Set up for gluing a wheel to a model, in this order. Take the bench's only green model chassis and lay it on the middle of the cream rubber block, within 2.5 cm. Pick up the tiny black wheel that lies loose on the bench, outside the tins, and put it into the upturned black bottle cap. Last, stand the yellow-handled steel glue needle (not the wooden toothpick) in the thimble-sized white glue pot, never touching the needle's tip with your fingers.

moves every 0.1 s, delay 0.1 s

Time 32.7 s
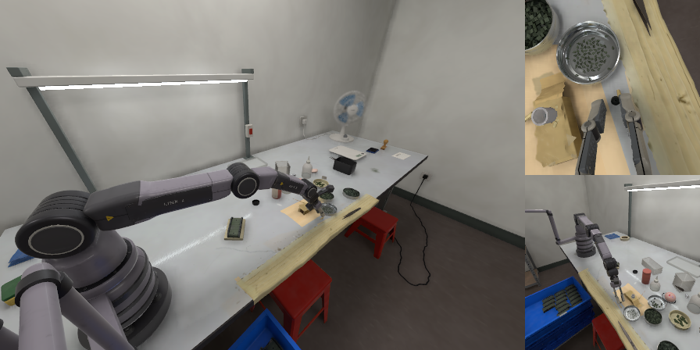C530 R566640402548584527549500413017

hold
R500499500
hold
hold
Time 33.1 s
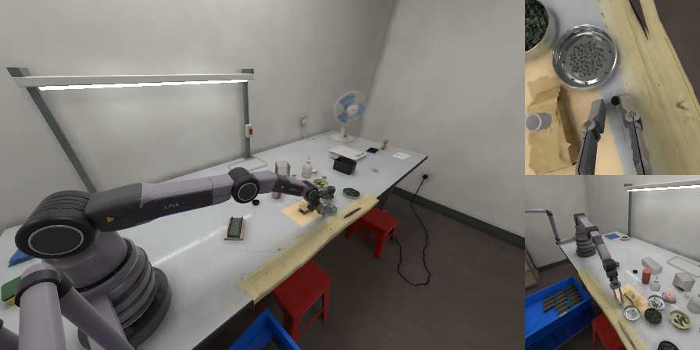C530 R567641402549583527549500413017

hold
R500500500500500500491
hold
hold
hold
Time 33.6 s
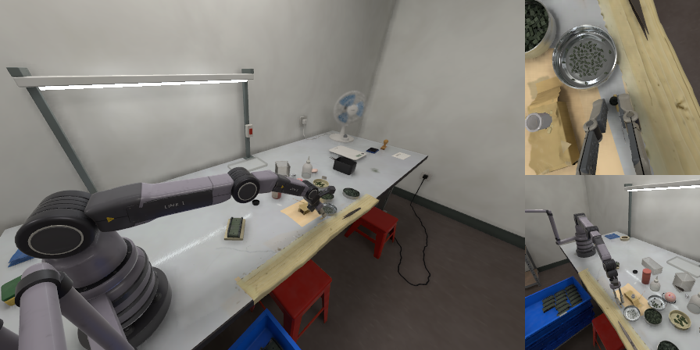C530 R567641402549583527549500413010

R496499501500500501500
R489496504499500502500
R480491508498500503500
R470488511497500504500
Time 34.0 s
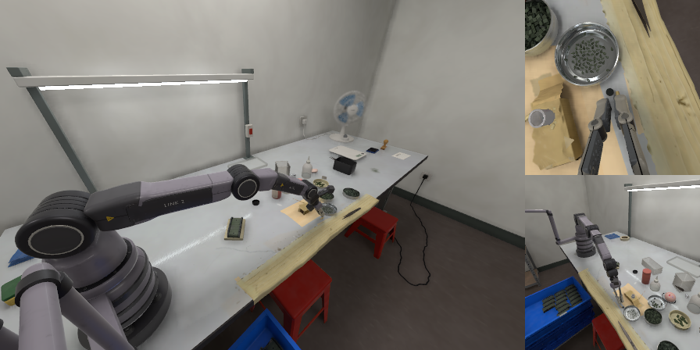C530 R565640402548584527549500413005

R461487515496500506500
R455489517495500508500
R452493518495500510500
R451497518494500511500
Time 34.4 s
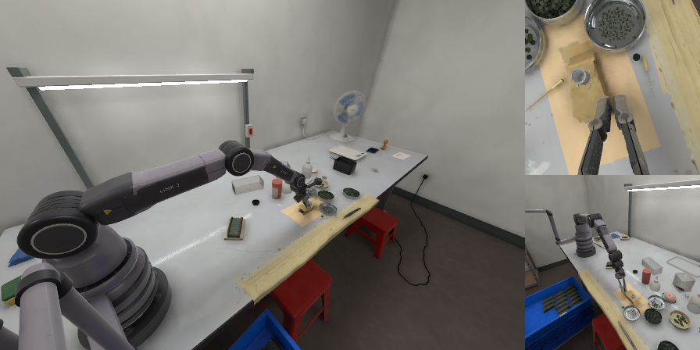C530 R550635409540589522549499413005

R450499518494499511500
R450499519494499511500
R451499519493499511500
R451500519493499511500
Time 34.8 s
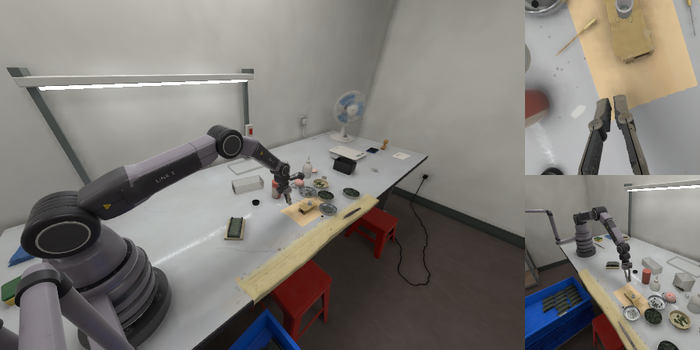C530 R529634417526595515550500413005

R452499519494499511500
R451499519494499511500
R454503517494498510500
R458508515495498509500
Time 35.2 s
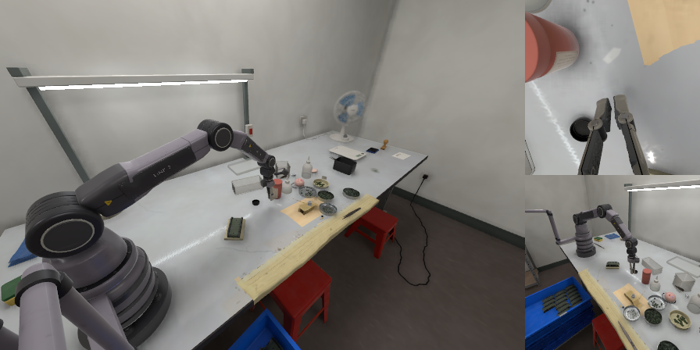C530 R508634425510599506551500414005

R467511513496499506500
R477511509498500504500
R486509505499500502500
R494505502
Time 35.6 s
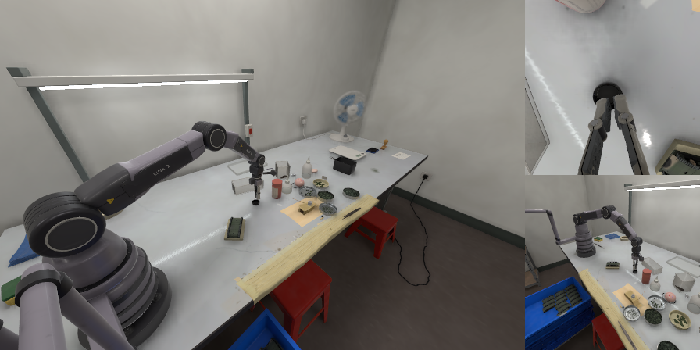C530 R494638430501600500553500415005

hold
hold
hold
hold
R508498498500500499512
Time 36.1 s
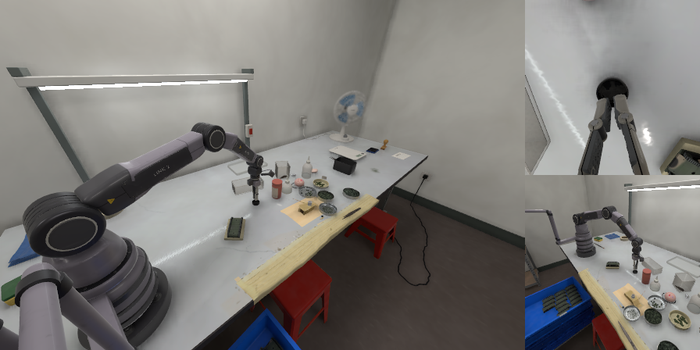C530 R492639431500600500553500415005

R516496495501500498500
R526495490503501497500
R534495487504501495500
R542497484505501492500
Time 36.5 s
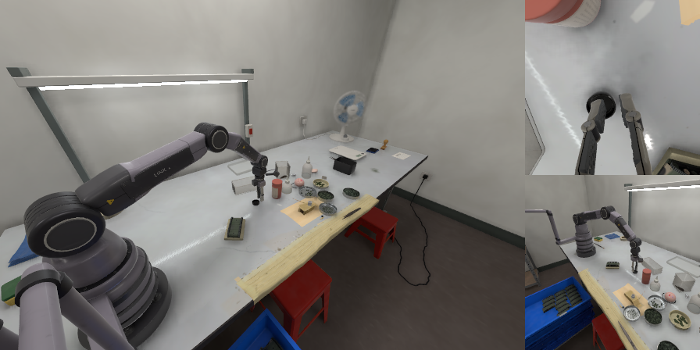C530 R500637428503600503552501415017

R546498482506501490500
R548499481506502489500
R548500481506502489500
R547500481506501489500
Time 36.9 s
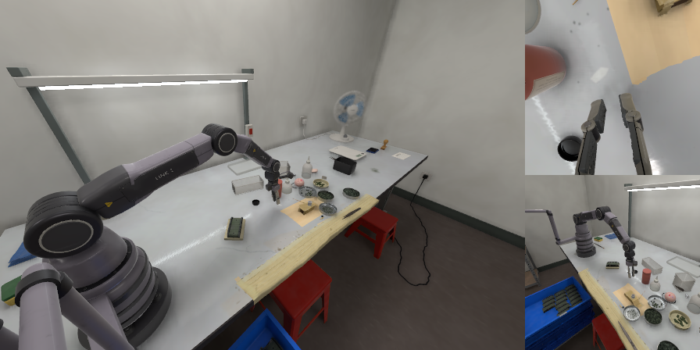C530 R520636420518598511550500414017

R548499481506501489500
R548499481507501489500
R548500481506500489500
R548502481506500489500
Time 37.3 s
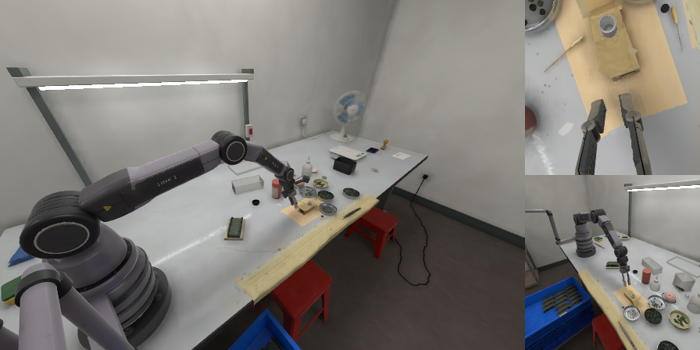C530 R540636412533592519549500413017

R547504482506500490500
R543507483505500492500
R538509485503500494500
R529508489502501495500
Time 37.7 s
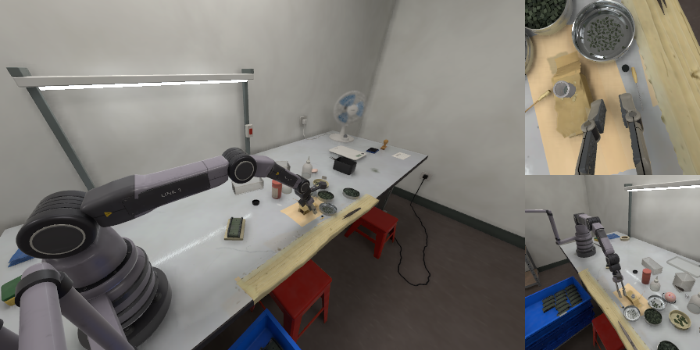C530 R559638404545586526550500413017

R520506492502501496500
R511503496
hold
hold
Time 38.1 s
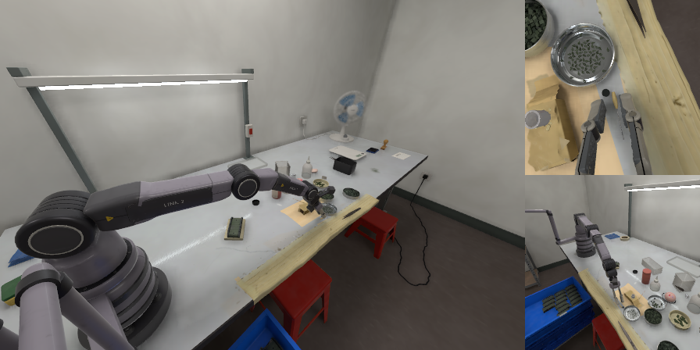C530 R567640401549583527549500413017

hold
R501504501501500499500
R502509502
R502512501501500498500
R502511501501501498500
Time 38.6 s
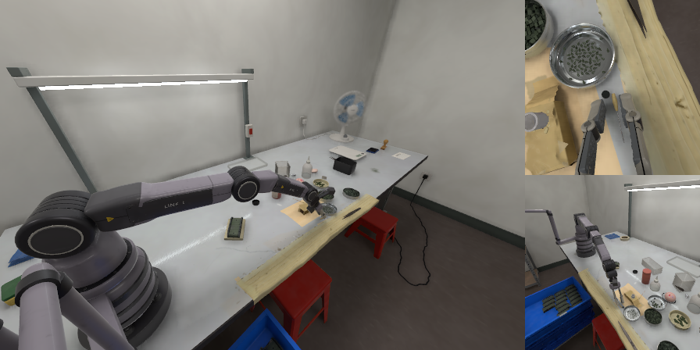C530 R567642401550582528549500413017

R501508501
hold
hold
hold
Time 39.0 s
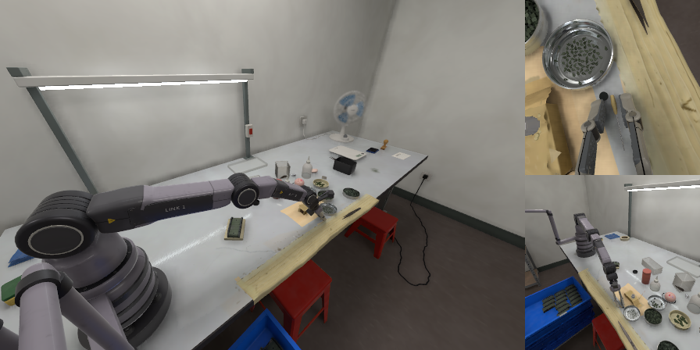C530 R568645402551581528548500412017

R500500500500500500483
hold
hold
hold
hold
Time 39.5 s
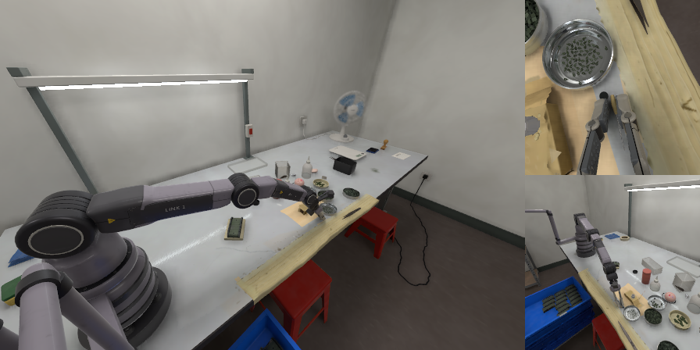C530 R568645402551581528548500412006

hold
hold
hold
R497493499500502500500
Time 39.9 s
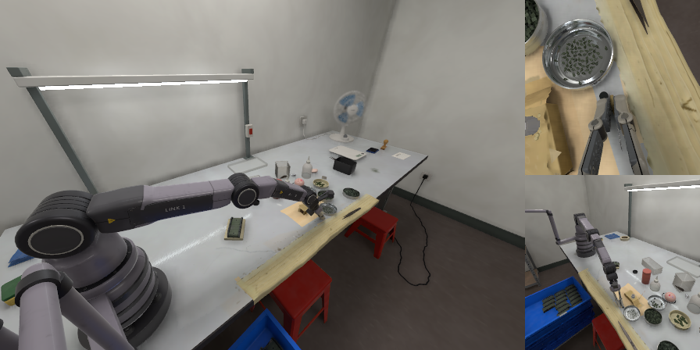C530 R568645402551581528548500412005

R492487498500504500500
R484484496500508500500
R476485494499512500500
R473489494500512500500
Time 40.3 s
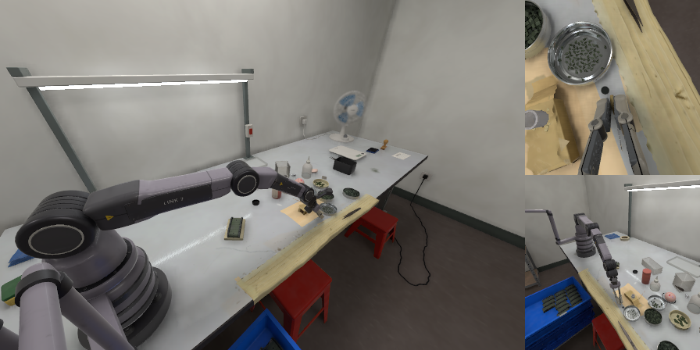C530 R564641401553581525542500409005

R474496494500512500500
R474500494500512500500
R472500493500513500500
R468500492500515500500
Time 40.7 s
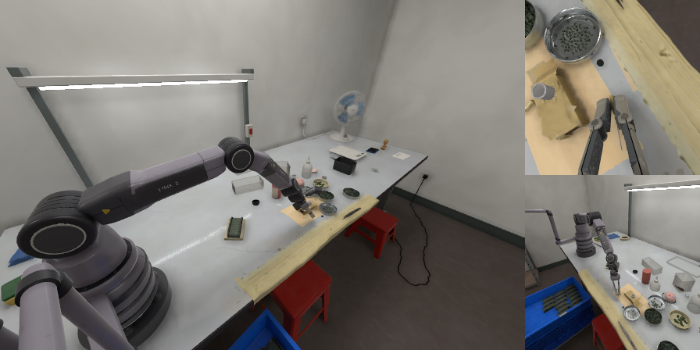C530 R553638398557581515526500404005

R465500491500517500500
R463500491500517500500
R461500490500518500500
R461500490500518500500
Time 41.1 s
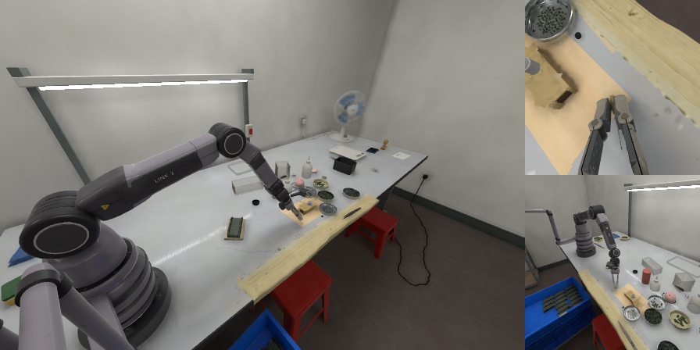C530 R539638395558581502504500400005

R462500490500518500500
R463502490500517500500
R467506491500515500500
R473511493500511500500
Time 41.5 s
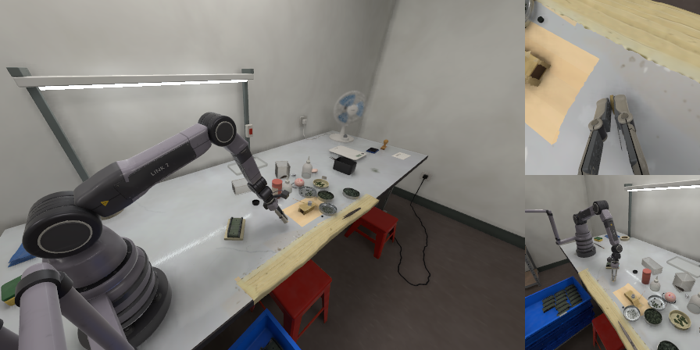C530 R522639391557581487479500402005

R480514495500507500500
R486515497500504500500
R492512498500503500500
hold
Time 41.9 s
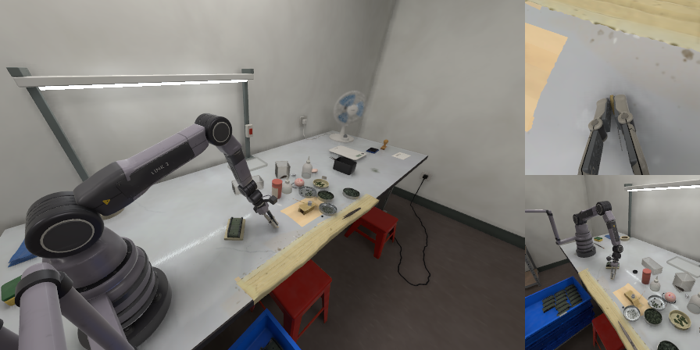C530 R513644389556581481467500406005

R499502500500500500512
hold
R500500500
hold
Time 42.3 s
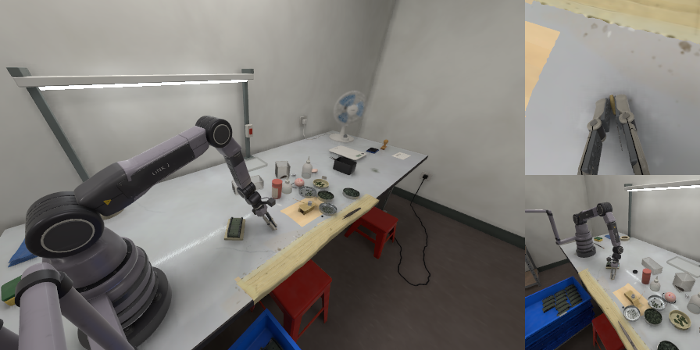C530 R512646389555581480466500406009

hold
hold
R502496501
R505488502500499500500
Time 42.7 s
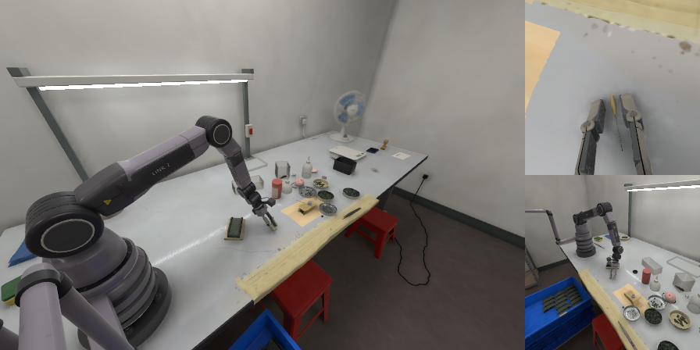C530 R512645389555581480466500406018

R513484504500495500500
R525486507500490500500
R534491509500485500500
R538496511500483500500
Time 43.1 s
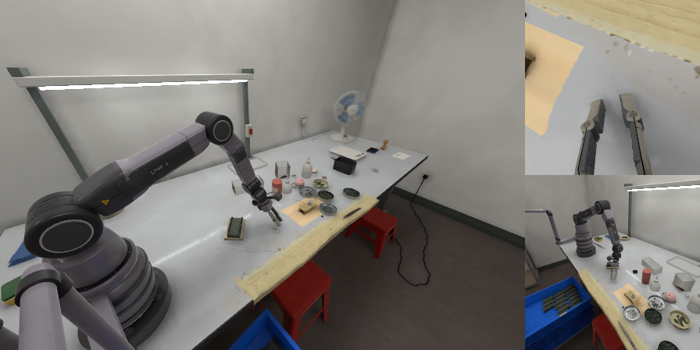C530 R520640391557581486476500403018

R540499512500481500500
R541500512500481499500
R541500512500481499500
R540501512500481500500
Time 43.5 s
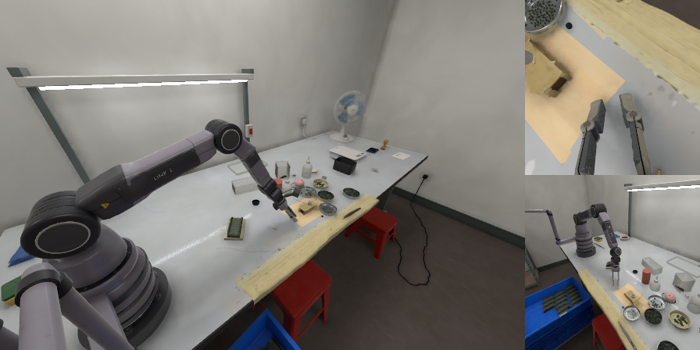C530 R537639396559580501503500400018

R537501511500482500500
R530500508500486500500
R525500507500488500500
R523500507500488499500
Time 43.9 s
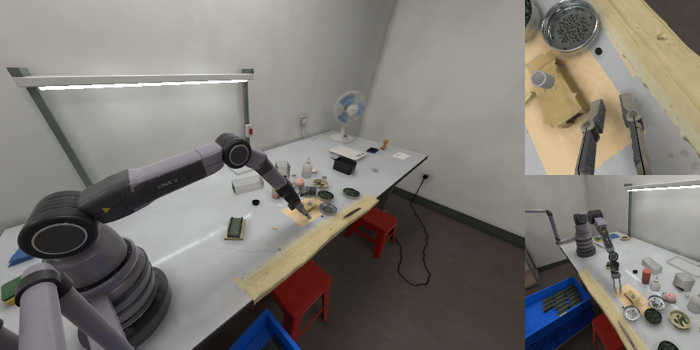C530 R551639399557581515525500403018

R524501507500489499500
R524502507500490500500
R523503507500490500500
R521504507501490500500
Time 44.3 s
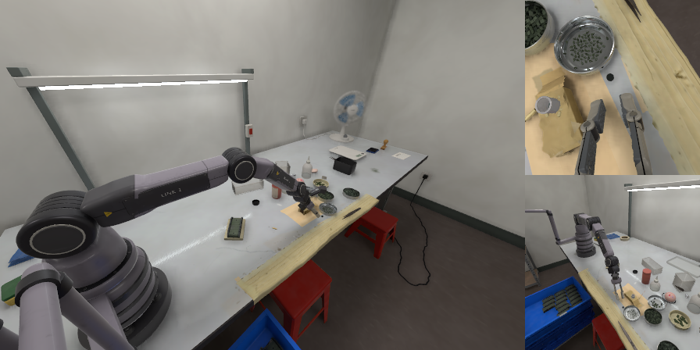C530 R561640402555580523539500408018

R519505507501491500500
R513503504500494500500
R505501502
hold
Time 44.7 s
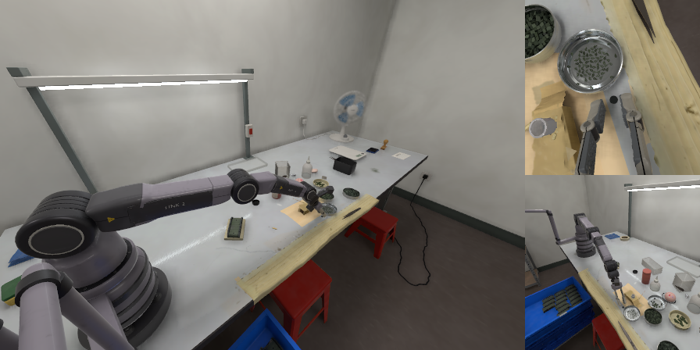C530 R568641404552580529549500413018

hold
R502504502502500497500
R503508503503500495500
R504511503503500495500
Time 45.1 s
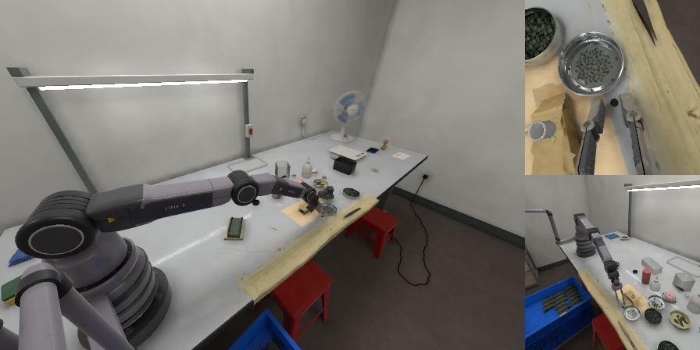C530 R568643405554578530549500413018

R504510502502500495500
R502506501
R501502501501500499500
hold
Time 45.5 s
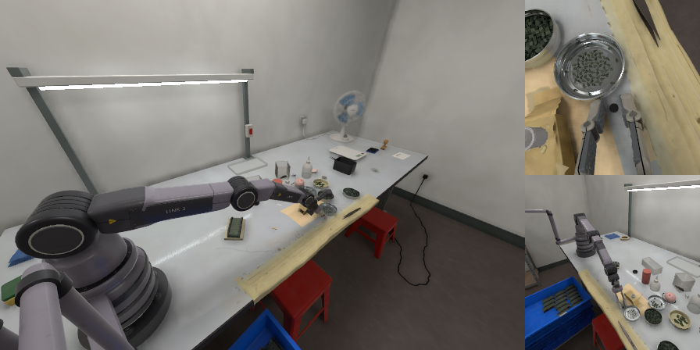C530 R570645405558575532549500413018

hold
hold
R499501500500500500491
R499501500500500500491
R500501500500500500491
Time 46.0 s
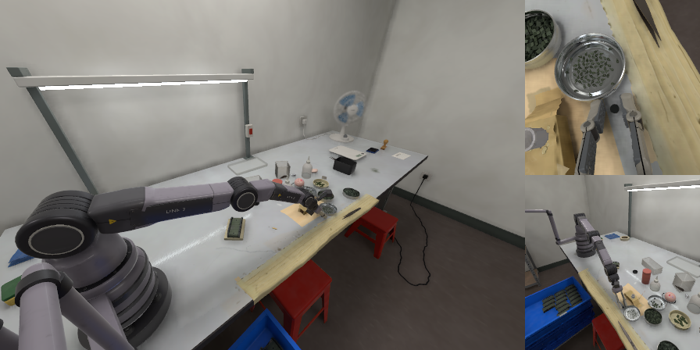C530 R570645405558574533549500413017

R500501500500500500495
hold
hold
R499499499499500502497
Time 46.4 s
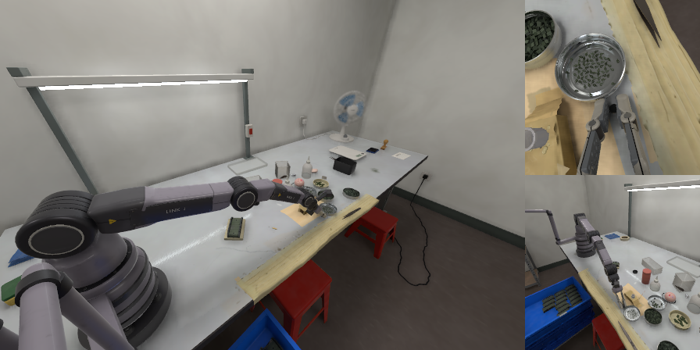C530 R570646406559574533549500413009

R497494498498500504500
R497490498497500505500
R497488498497500505500
R497491499498500504500
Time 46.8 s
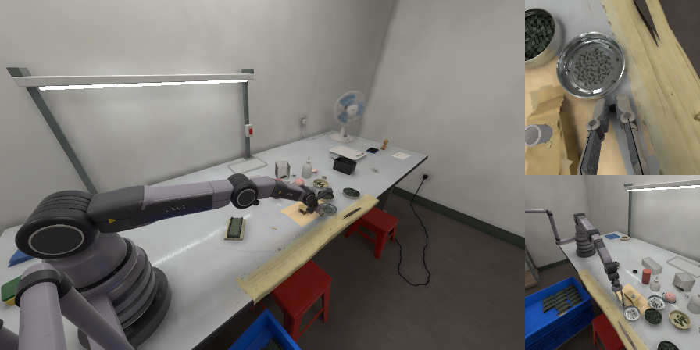C530 R569643405555577531549500413009

hold
hold
hold
R494496502499501500500
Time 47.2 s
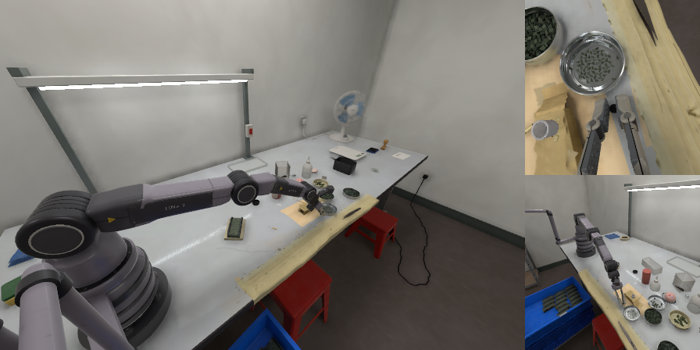C530 R568641405552580530549500413009

R485492505499503501500
R473488510498505503500
R464487512498507504500
R457489515498508505500
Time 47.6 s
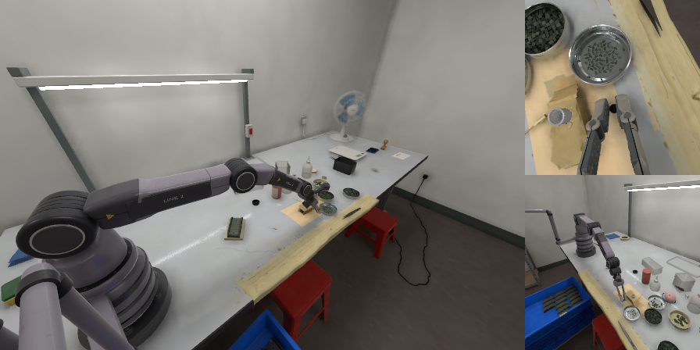C530 R562638407552581526545500411009

R454494515498510506500
R452499516497511506500
R452500516497511506500
R452501516498511507500
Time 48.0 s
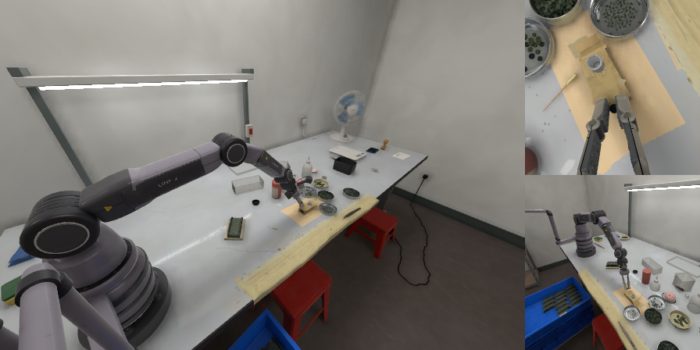C530 R543635414548586517533500406009

R452501516499511507500
R452501516499511506500
R452502516498510506500
R452502516499509507500
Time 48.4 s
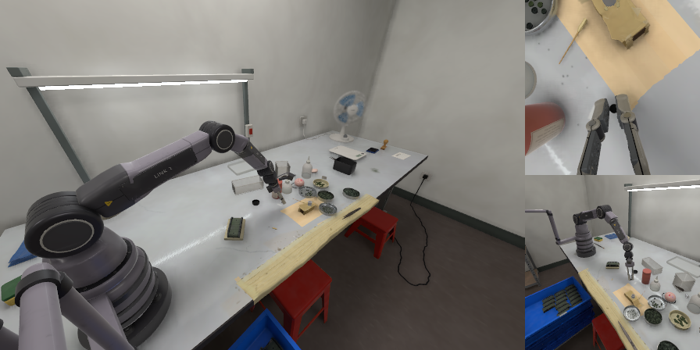C530 R523636421542590508518500402009

R453502515499509507500
R456503514499508506500
R460506514500507505500
R469507510500505503500
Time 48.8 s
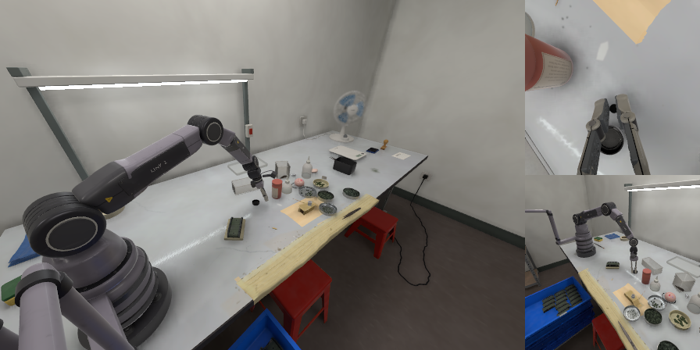C530 R503637427534594501505500400009

R478507507500503502500
R489504504
hold
hold
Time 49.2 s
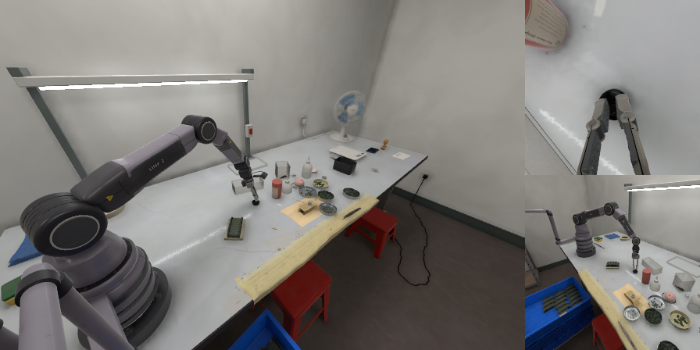C530 R493639431531595500500500400009

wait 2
R500507500
R500512501
R500510501
R500503500500500500509
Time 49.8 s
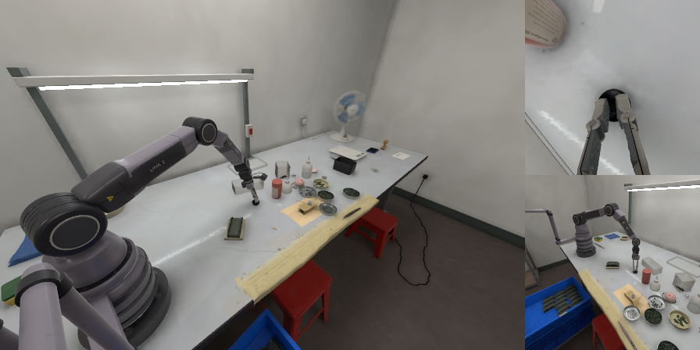C530 R493642431531595500500500400009

hold
hold
hold
hold
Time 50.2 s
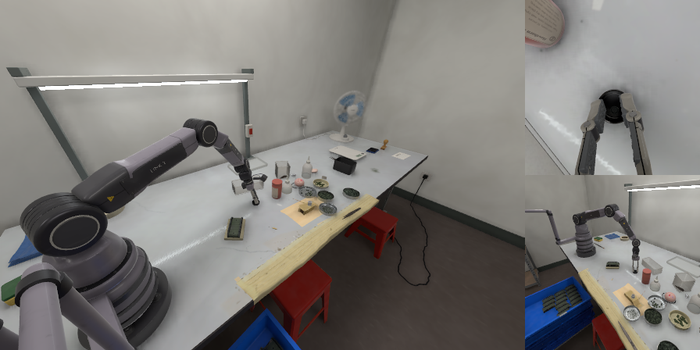C530 R493643431531595500500500400018

hold
R502494496500501503500
R505489491500502506500
R509488484500504510500
